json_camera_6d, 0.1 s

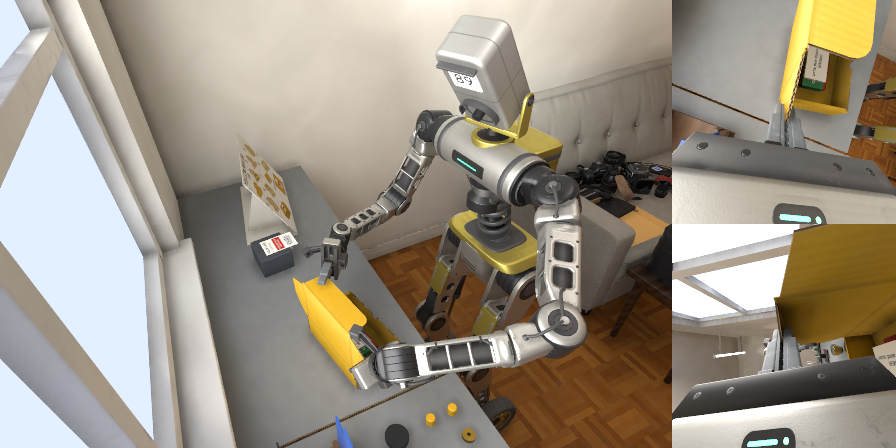R -36 153 1084, -23 57 -79, 1 81 58, 2. L 64 324 945, -25 34 90, 83 -40 39, 2. Base. Camera 1000, -8 -78 -62
{"right": {"position": [-0.036, 0.153, 1.084], "rotation": [-0.974, -0.127, 0.190, 0.007, 0.814, 0.581], "gripper": 0.002}, "left": {"position": [0.064, 0.324, 0.945], "rotation": [-0.496, -0.849, 0.182, 0.830, -0.402, 0.386], "gripper": 0.002}, "base": [0.000, 0.000, 0.000]}

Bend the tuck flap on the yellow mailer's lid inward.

{"right": {"position": [-0.036, 0.161, 1.088], "rotation": [-0.962, -0.252, 0.110, -0.170, 0.860, 0.481], "gripper": 0.000}, "left": {"position": [0.064, 0.324, 0.944], "rotation": [-0.499, -0.848, 0.180, 0.830, -0.408, 0.381], "gripper": 0.000}, "base": [0.000, 0.000, 0.000]}
